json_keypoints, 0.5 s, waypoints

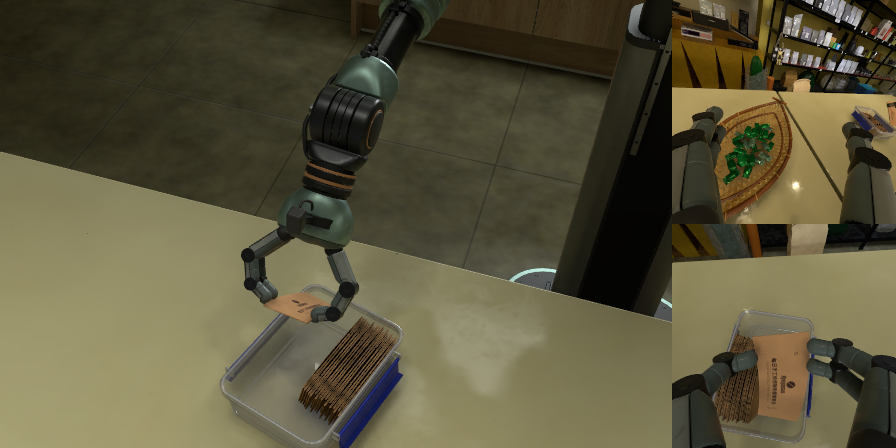R 563 -422 150, 64 -8 -77, -7 -100 5, 48, tips 0 -35 133, 12 30 131, -12 30 131. L 436 296 247, 85 -44 -29, -39 -89 22, 126, tips 0 75 145, 12 -74 147, -12 -74 147. Camera 1150 -167 947, -66 -22 -71, -33 95 1
{"right": {"points": [486.3, -412.1, 242.1, 565.1, -388.1, 148.5, 560.6, -456.1, 152.1], "thumb": [0.0, -35.3, 132.5], "index": [11.5, 29.9, 130.9], "middle": [-11.5, 30.1, 131.1]}, "left": {"points": [334.4, 348.9, 282.4, 407.3, 230.3, 263.5, 464.7, 360.7, 231.3], "thumb": [0.0, 75.2, 145.4], "index": [11.5, -74.1, 146.5], "middle": [-11.5, -74.1, 146.5]}}

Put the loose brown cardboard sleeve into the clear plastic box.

{"right": {"points": [485.6, -413.6, 201.3, 564.0, -396.8, 108.0, 560.4, -450.4, 110.8], "thumb": [0.0, -30.8, 130.9], "index": [11.5, 26.7, 130.0], "middle": [-11.5, 27.7, 129.9]}, "left": {"points": [334.4, 349.2, 282.1, 407.3, 230.6, 263.3, 464.8, 361.1, 231.2]}}
